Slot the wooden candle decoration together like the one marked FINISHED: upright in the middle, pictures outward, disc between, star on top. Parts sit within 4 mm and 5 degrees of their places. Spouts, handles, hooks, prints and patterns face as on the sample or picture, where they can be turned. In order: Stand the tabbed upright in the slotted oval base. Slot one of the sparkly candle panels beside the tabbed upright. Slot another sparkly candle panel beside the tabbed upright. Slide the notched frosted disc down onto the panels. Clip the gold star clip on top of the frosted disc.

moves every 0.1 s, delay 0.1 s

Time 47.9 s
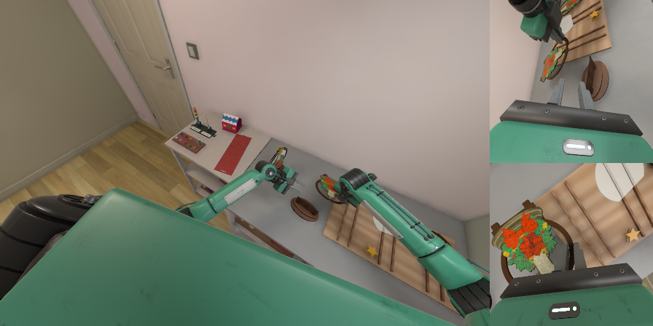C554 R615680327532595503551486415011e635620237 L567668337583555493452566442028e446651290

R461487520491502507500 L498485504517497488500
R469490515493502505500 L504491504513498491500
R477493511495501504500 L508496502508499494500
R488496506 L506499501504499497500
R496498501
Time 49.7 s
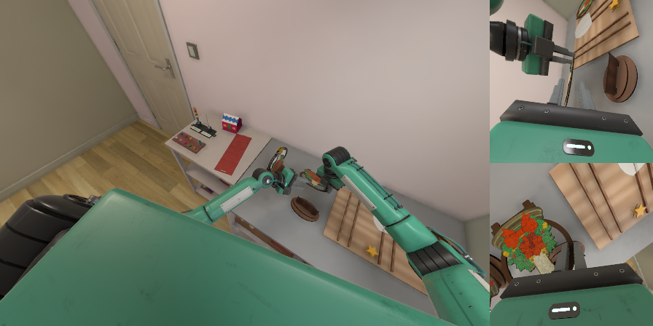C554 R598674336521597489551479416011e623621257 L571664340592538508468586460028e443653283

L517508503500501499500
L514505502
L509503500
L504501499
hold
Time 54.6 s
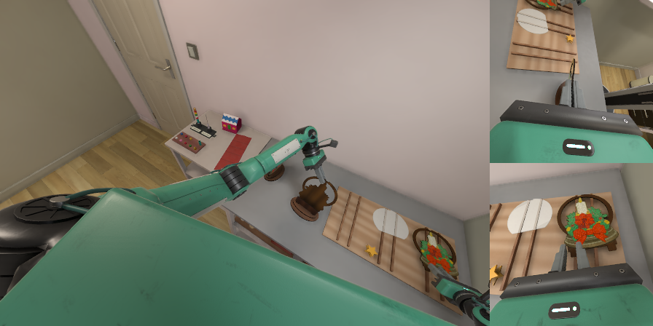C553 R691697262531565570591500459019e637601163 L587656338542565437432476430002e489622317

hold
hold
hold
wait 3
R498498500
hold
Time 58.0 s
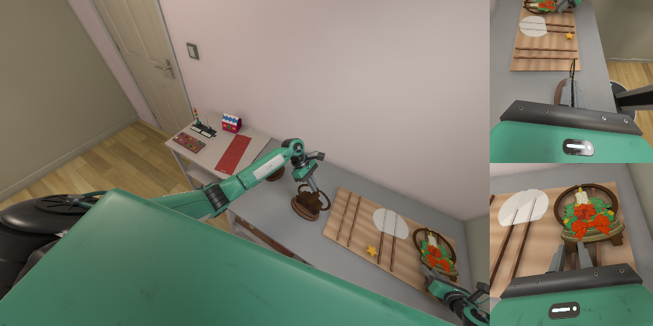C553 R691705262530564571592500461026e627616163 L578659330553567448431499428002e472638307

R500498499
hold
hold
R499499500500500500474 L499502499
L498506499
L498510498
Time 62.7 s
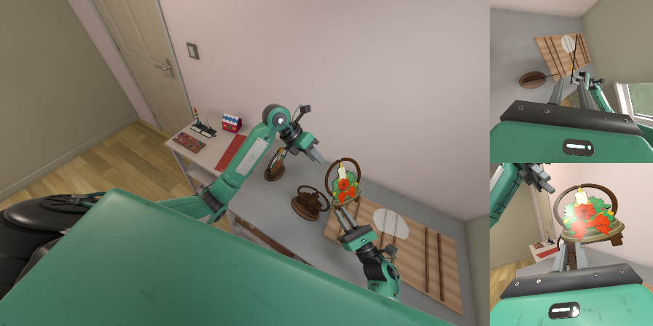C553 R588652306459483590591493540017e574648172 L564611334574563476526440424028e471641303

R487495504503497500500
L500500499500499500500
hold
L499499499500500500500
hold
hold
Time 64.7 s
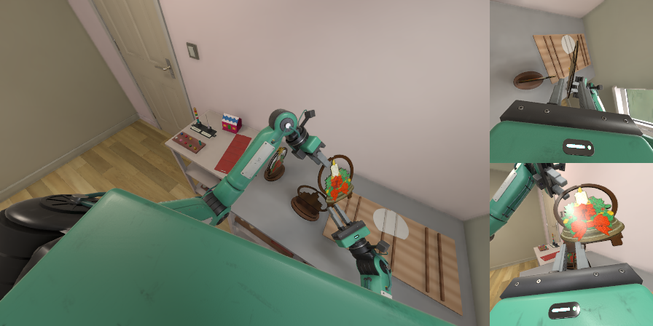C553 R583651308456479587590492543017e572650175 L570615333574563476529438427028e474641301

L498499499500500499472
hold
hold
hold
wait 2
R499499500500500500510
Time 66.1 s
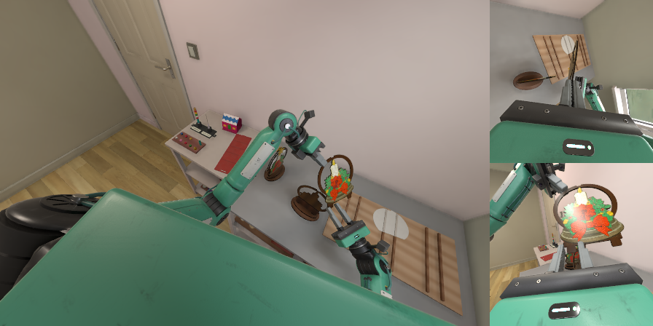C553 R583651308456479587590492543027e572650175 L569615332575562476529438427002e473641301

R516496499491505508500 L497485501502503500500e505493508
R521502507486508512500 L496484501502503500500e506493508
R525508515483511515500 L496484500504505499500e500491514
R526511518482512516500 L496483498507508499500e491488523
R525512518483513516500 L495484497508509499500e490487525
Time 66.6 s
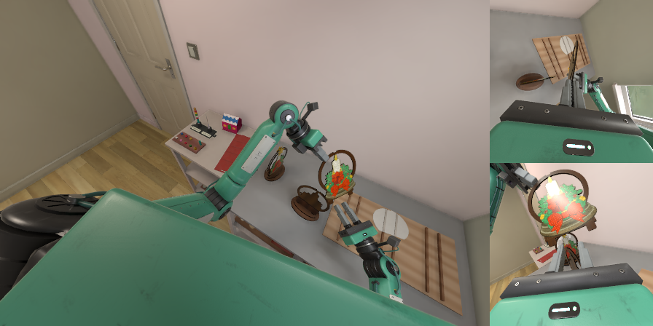C553 R593652311470492595594516531027e580647171 L569608333573563475525441423002e475638307

R525514517483513515500 L494486497508510499500
R523512516485513514500 L495489496508510499500
R521510513488512512500 L497493496507508499500e493491514
R520511508489511510500e579450529 L497497496506507499500e488491515
R522513508488512510500 L495498497506507499500e489491514
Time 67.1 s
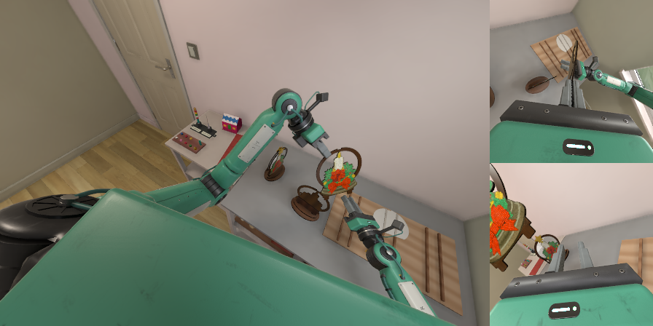C553 R606658321491515598589546501027e620631176 L567602331570567473509454412002e470632317

R524516510486515512500 L494498496508509499500
R528518511485518513500 L494500495509510499500
R530519510486519512500 L495502494509511499500
R530519508487520512500 L496505494509511499500
R528518507488522512500 L495506495509511499500
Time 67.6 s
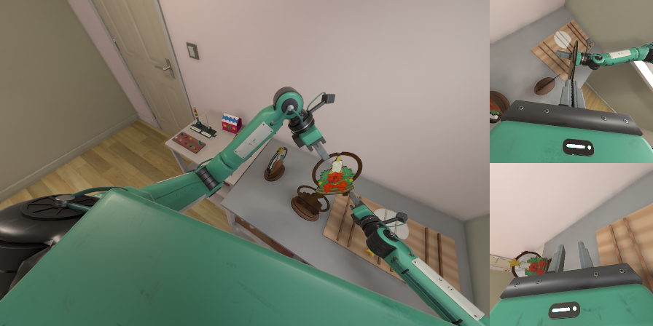C554 R621668327514539591571560463027e641616193 L565602329565570471493468405002e466628322

R527517506489523511500 L495508495509511499500
R528517504490523509500 L495509495510510499500
R527517502492524508500 L495511495510510499500
R527515500494526506500 L496513495509511499500e495502500
R526514498496527505500 L496516494509511499500e495503499
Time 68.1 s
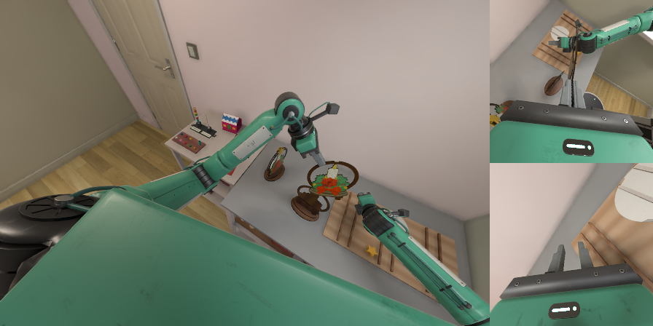C554 R638678330540560569535560428027e639620205 L563608327561574472473486405002e462627324

R525513496498527503500 L496518495509510499500e493502499
R523511495499527502500 L496519496509511499500e491502499
R520509493501527500500 L496521496509511499500e491503499
R518508492504527498500 L496524495509510500500e490504498
R516507491506527497500 L496526496509510499500e490504497
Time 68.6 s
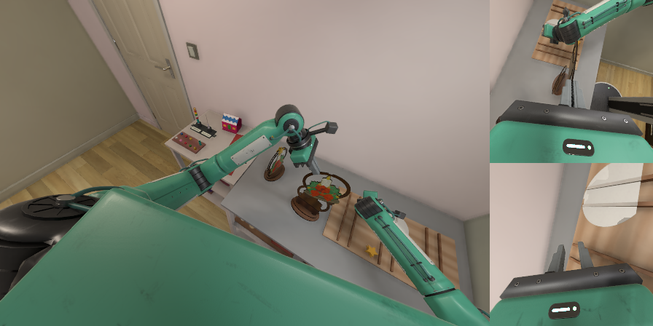C554 R652685328564566540490558419027e630630216 L562618324556578473454503411002e458629323

R514504489507526496500 L497526496509509499500e490505496
R512502488508525494500 L497527497507508499500e491505496
R509500488509525493500 L498527498506508499500e491505496
R507499489511524492500 L498528498506507499500e492505495
R504498489512523492500 L498527498506506500500e493505495
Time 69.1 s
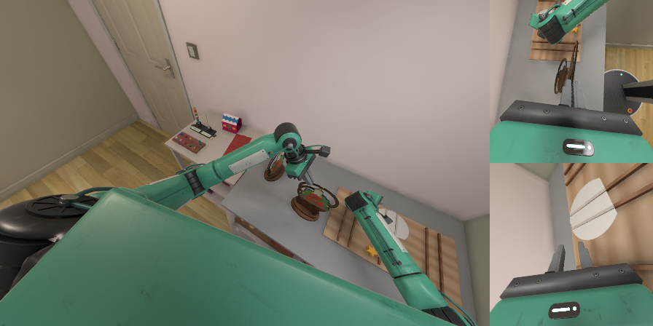C554 R660688322582556512460570441027e618639224 L562633323553582476439516422002e452632320

R502497488513522491500 L499525499505505500500
R500496488514521491500 L500523500503503500500
R499496488515521490500 L500523501502503499500
R497496489515519490500 L500521501502503499500
R495496490514517491500 L500517500
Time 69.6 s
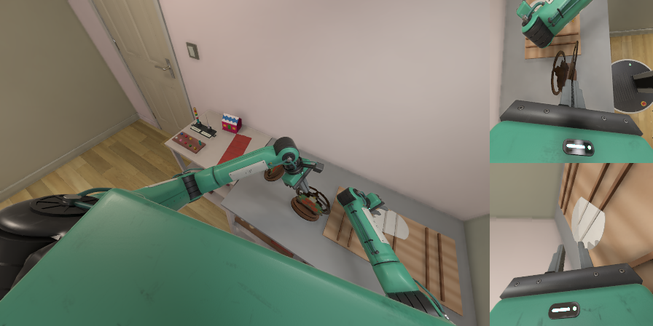C554 R661688316590542488456588480027e609643232 L562648323551583478433522429002e449635318

R496498492513515492500 L501512501501500500500
R496503494510511494500 L501510502501500500500
R497505496506507496500 L501509501
L500505500
R499500499
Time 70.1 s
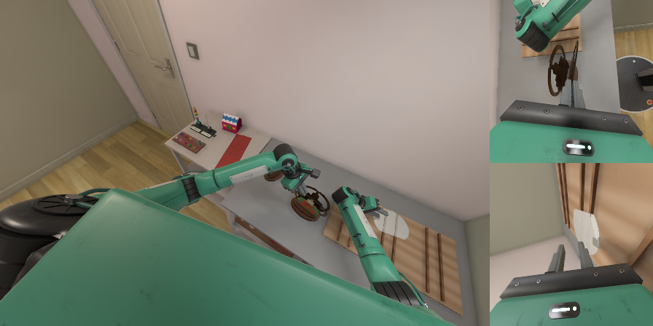C554 R660688312590534474467594509027e602645237 L563655324551584479432523430002e448636316

hold
hold
hold
R499499499500500500540 L498499502501500499500
R499498499500500500540 L498499504501499498500
R499498500501500500540 L498501502502499497500
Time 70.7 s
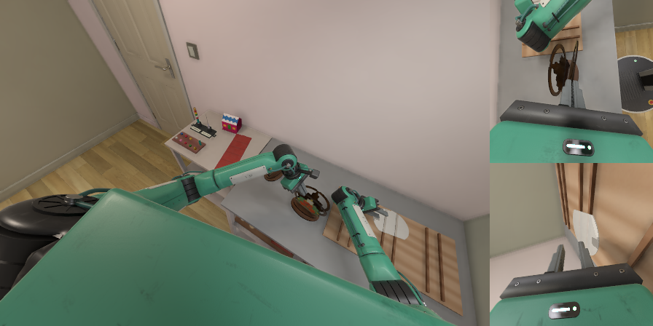C554 R660689312590534473467594509039e602645237 L563656325551583480432525431002e448636316

R499499500501500500540 L498504499503499497500e496505493
R500505500500500500524 L499505498502500498500
R502511501 L499504499501500499500
R504511500 L498503499
R507506498 L498503498
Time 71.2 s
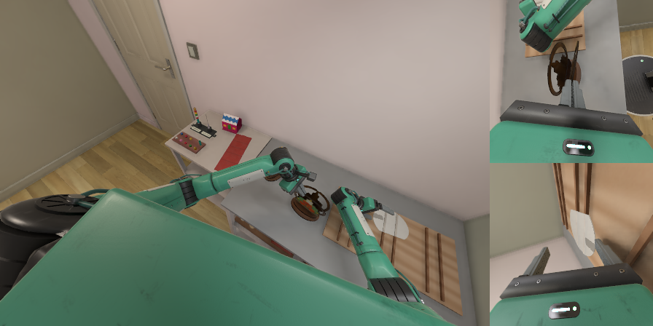C554 R661692313590534474467594510092e602645239 L563658325554582483434529431002e446638314

R511502496 L498502496499500501500
R515499494 L499500495498499503500
R517498494 L503498502495500505500
R517498495 L508496511492502508500
R515498495 L513495516491502509500
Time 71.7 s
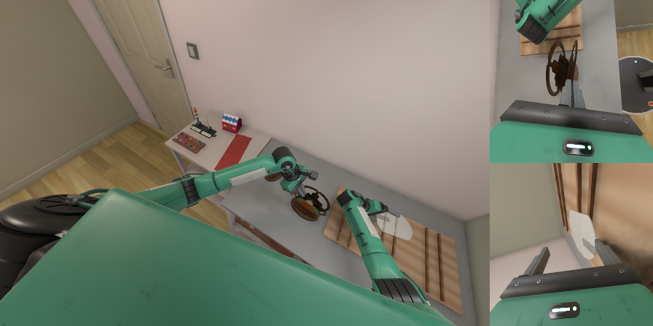C553 R668693311590534474467594510092e604644239 L564658326550584478432521429002e448637315

R511499496 L516496516492501509500
R506499497 L512498513493500507500
R501499499 L507501509495499504500
R497499502 L503505506498498502500
R495498504 L502509503
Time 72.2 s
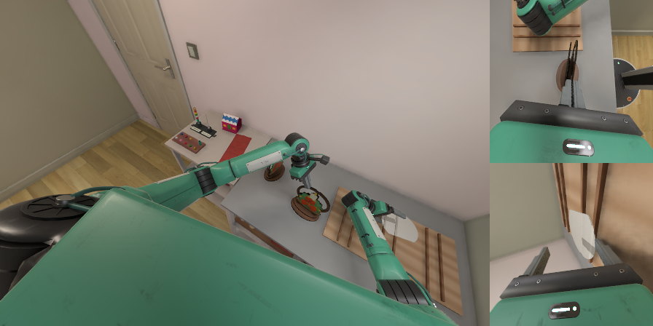C554 R672694310590534474467594510092e606643238 L570657333539585465430503428002e462629322

R497498505 L500508502500499501500
R501500504 L500505500
R506500501
R509499497
R507498497
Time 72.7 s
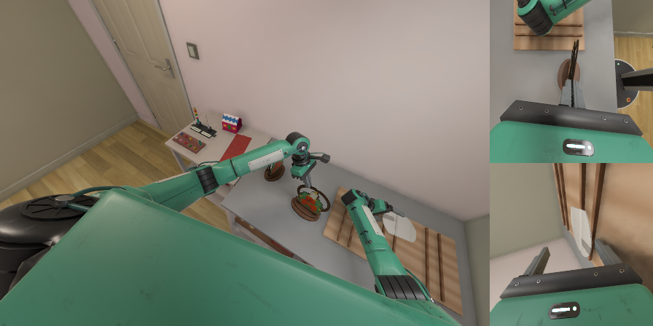C554 R674694311590534474467594510092e606642240 L571658334539585465431502427002e463629322

R503499498
hold
R500498499
hold
hold
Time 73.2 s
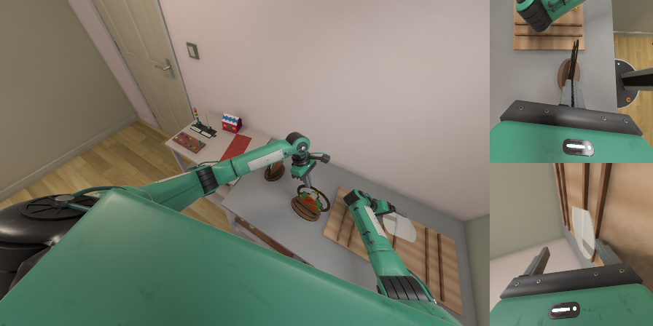C554 R675693311590534474467594510092e607642240 L571658334539585465431502427002e463629322

R499499500500500500460 L499501499500500500526
R499499500500500500460 L499498500
R499499499500500500460 L499496500
R499498499500500500460 L499494499
R499498499500500500460 L499490496e503500499
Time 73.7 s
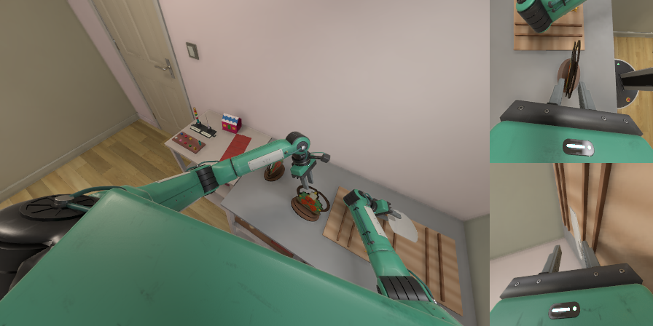C554 R675694310590535474467594510032e606642240 L571657334539585465431501427028e463628322

R499498499500500500479 L501485492
L507486481
L511489472500500501500
L509495475
L505500484
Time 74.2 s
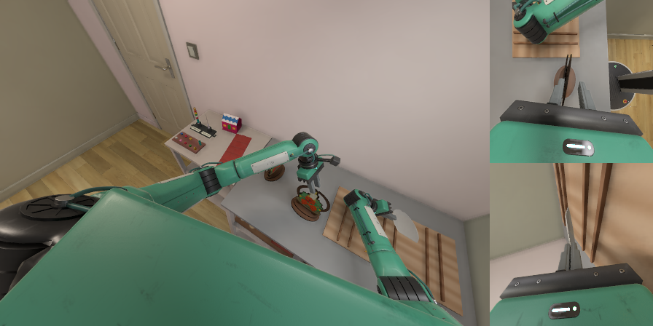C554 R675694310590535474467594510001e607642239 L575651325538586465431501427028e466629321

L501505492
L499509498
L499512500
L500513499
L500519497
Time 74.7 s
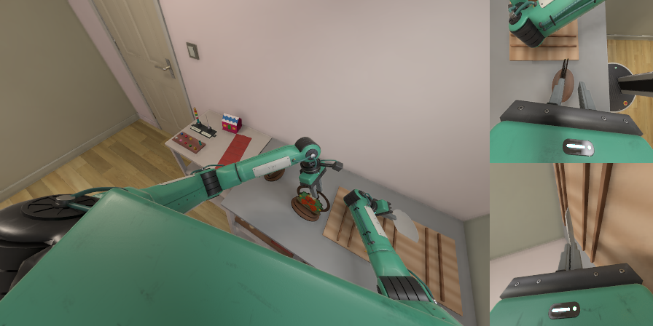C553 R675693311590535474467594510001e607642240 L576654323539585466431502427028e467630320

L500524497e502507492
L500525497e503507492
hold
R501501501
hold
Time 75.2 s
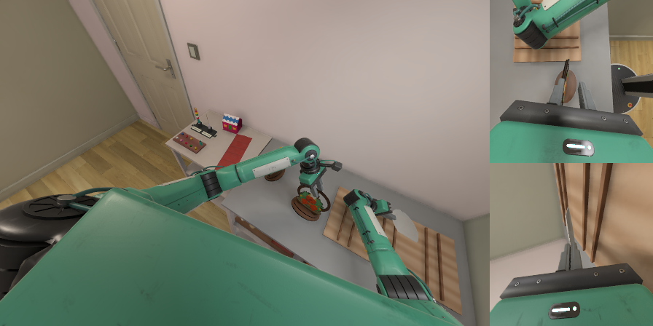C553 R676693311590535474467594510001e608642241 L578654325542585467432506427029e468631320

hold
hold
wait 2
R502500501
hold
hold
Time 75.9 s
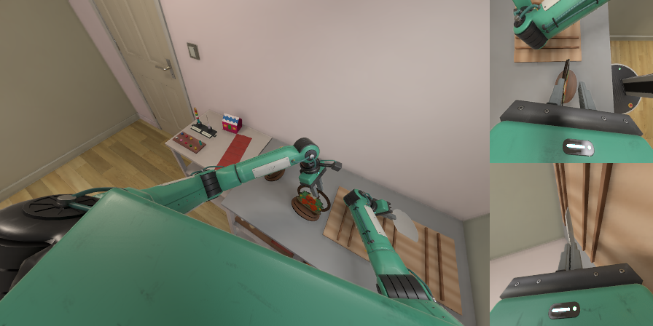C553 R676693312590535474467594510001e608642242 L578654325542585467432506427029e468631320

R501501500
hold
R501500500
L498526494
L498529494
L498531494
L498533494
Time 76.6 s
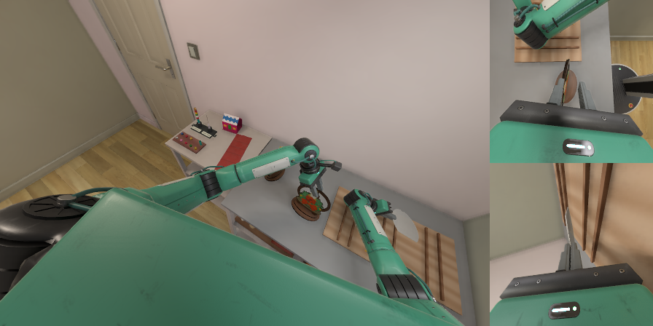C553 R676693312590535474467594510001e608641242 L578654325543584468432507427029e468631320

L498534494
hold
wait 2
L497534494
hold
L497534494
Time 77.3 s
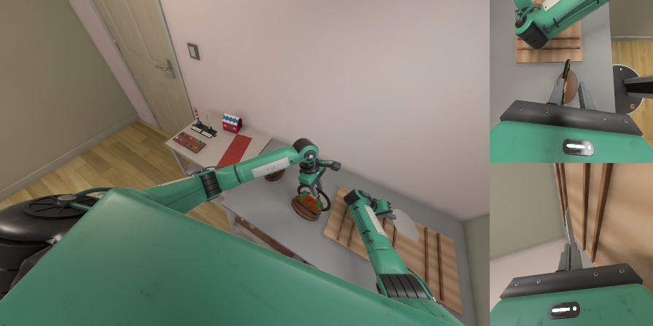C553 R677693312590535474467594510001e608641242 L578654325544584468432508427029e468631320

hold
L497534494
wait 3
L497534494
hold
hold
L497534494
hold
hold
L497534495
L496534495
hold
L495534495
hold
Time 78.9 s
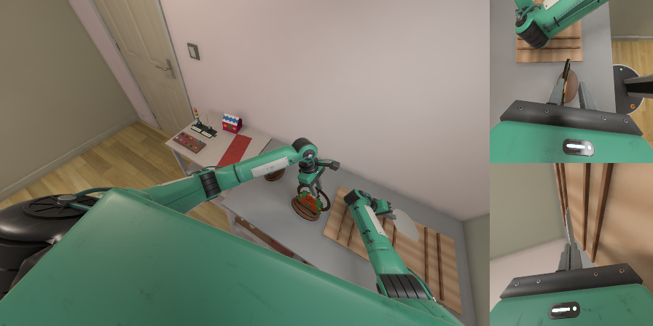C553 R676693312590535474467594510001e608641242 L578654326544584468432508427029e467631320

L496533495
hold
hold
hold
L499527493497501506500
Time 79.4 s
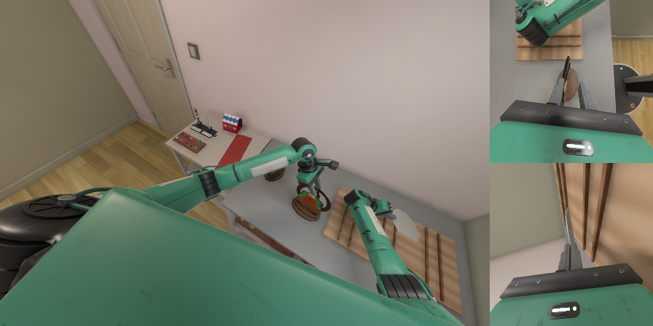C553 R677693312590534474467594510001e608641242 L577655327544584468432507427029e467631320

L499521494498501504500
L500515496498500503500
L500509497498500502500
L499504497499501501500
L499499498500501501500
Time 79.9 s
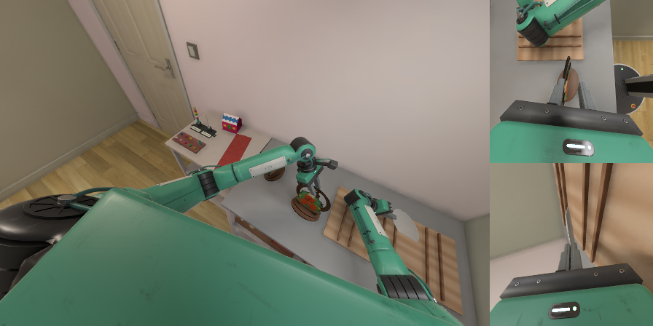C553 R676693311590535474467594509001e607641241 L576654326544584468432508427028e465631319

L500495499
L500493500e506498500
L499496506499500501500
L497500512498500503500
L493505516498501504500
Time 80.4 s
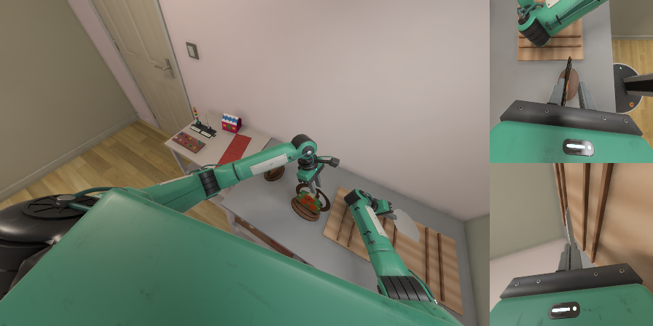C554 R676693311590535474467594510001e607642240 L576652328542585467432506427028e465630320

L490510515498501505500
L489512513498500505500
L490512509499500504500
L493508504
hold
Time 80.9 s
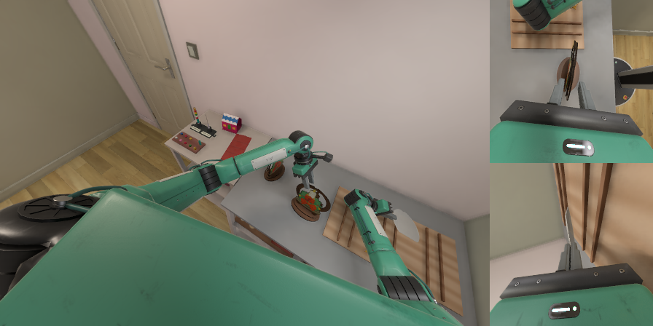C554 R676693311590535474467594510001e607642240 L572658334535587464431498428028e466627323

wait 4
L499500499
hold
hold
hold
L498500499499500499472
hold
L498500500
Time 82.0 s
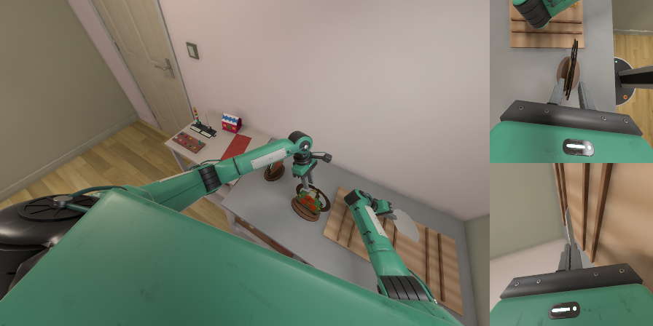C554 R676694311590535474467594510001e607642240 L571658335535586464431498428020e465627322

hold
hold
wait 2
L498500498501500499500
L497500496502499499500
L497501495502498499500
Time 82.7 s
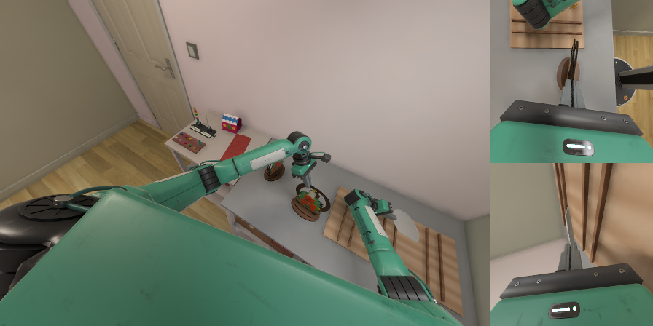C554 R676694311590535474467594510001e607642240 L571659334536586464431499428002e465628322

L497501496501497499500
L498501496501497500500
L499501496
L499501496502501500500
L499502496503503499500
